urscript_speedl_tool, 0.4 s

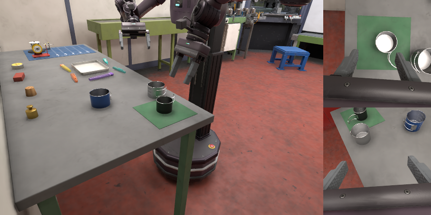R -114 200 937, 16 64 -76, -98 0 -21, 110. L 67 233 635, -36 90 -24, -55 0 83, 67. Camera 364, 1 48 87, 100 -3 0

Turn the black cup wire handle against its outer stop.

speedl(in_tool([0.000, 0.001, 0.001, 0.00, 0.00, 0.00]), a=5) # right
rq_move(0) # right
speedl(in_tool([0.005, 0.002, -0.047, 0.02, 0.00, 0.01]), a=5) # left
rq_move(1) # left
